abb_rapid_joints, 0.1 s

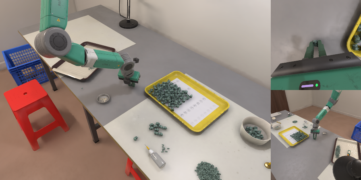R joints -38 -50 36 101 46 -45 -44, 163 -168 15, 29 17 -94, 51 -86 0, 16. Torso joints 341. Camera -353 -836 777, 46 56 -69, 77 -64 -1
MoveAbsJ [-37.6,-49.7,35.6,101.0,45.9,-45.2,-43.5], vmax, fine, tool0;
g_MoveTo 15.6;
Set_torso [340.7];

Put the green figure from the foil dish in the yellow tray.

MoveAbsJ [-36.5,-52.1,36.7,106.5,45.8,-48.3,-41.4], vmax, fine, tool0;
g_MoveTo 13.3;
